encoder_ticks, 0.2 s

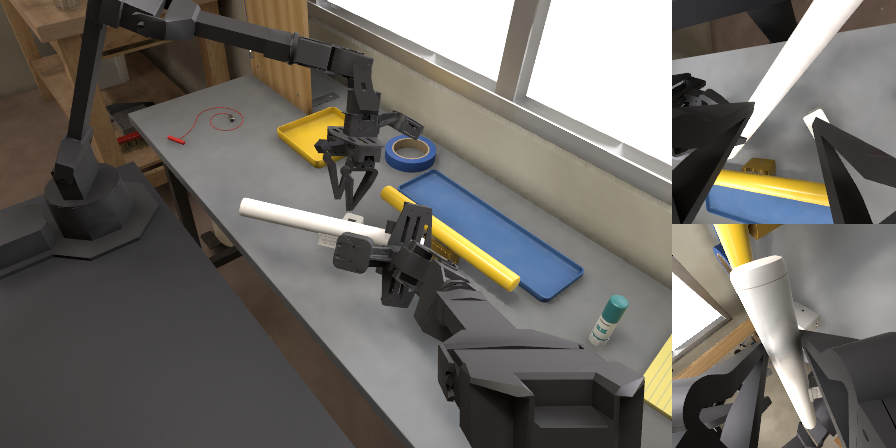R joints 53 39 88 -61 -15 -17, 411 78 98, 32 82 -48, -48 -29 -83, 29. L joints 34 26 81 23 81 10, 389 156 145, -31 -25 -92, 27 90 -33, 56. Camera 0 -352 677, 43 60 -68, 80 -60 -1
2654,2494,3044,1350,1877,1855,29,2433,2348,2973,2304,2964,2158,56

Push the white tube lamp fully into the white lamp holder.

2619,2559,2939,1236,1770,1857,19,2429,2376,2928,2298,3017,2120,56
